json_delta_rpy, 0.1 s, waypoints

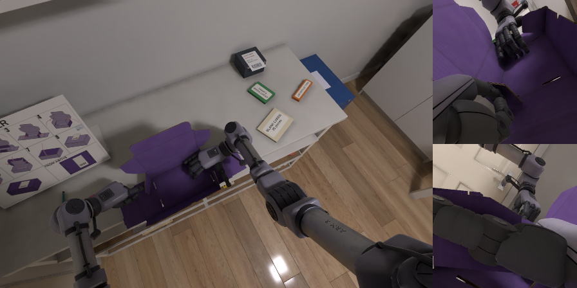R 471 -79 819, -8 46 -88, 3 89 46, 61, tips 122 8 46, 24 84 127, 5 83 123, -14 81 121, -41 106 101. L 489 205 844, 7 -19 -98, -34 92 -20, 0, tips 33 -78 95, 26 -110 121, 5 -40 64, -11 -37 58, -27 -36 54. Base. Camera 215 -26 1662, 38 -18 -91, -42 -91 0

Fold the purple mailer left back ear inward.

{"right": {"position": {"x": -5.6, "y": 1.1, "z": -7.7}, "rotation": {"roll": -0.5, "pitch": 2.4, "yaw": 0.1}, "grip": 0.63, "thumb": {"thumb_x": -0.1, "thumb_y": -0.7, "thumb_z": 0.6}, "index": {"index_x": 0.1, "index_y": -0.2, "index_z": 0.0}, "middle": {"middle_x": 0.0, "middle_y": -0.9, "middle_z": 0.6}, "ring": {"ring_x": 0.0, "ring_y": -1.0, "ring_z": 0.4}, "little": {"little_x": -0.3, "little_y": 3.4, "little_z": -3.0}}, "left": {"position": {"x": -1.6, "y": -51.8, "z": -0.2}, "rotation": {"roll": -0.5, "pitch": -0.2, "yaw": 1.0}, "thumb": {"thumb_x": 0.0, "thumb_y": 0.1, "thumb_z": 0.1}, "index": {"index_x": 0.2, "index_y": -0.7, "index_z": 0.0}, "middle": {"middle_x": 0.0, "middle_y": 0.0, "middle_z": -0.1}, "ring": {"ring_x": 0.1, "ring_y": 0.0, "ring_z": -0.1}, "little": {"little_x": 0.3, "little_y": 0.3, "little_z": 1.4}}, "base": {"forward": -0.7, "left": -0.2, "turn_left": 0.0}}
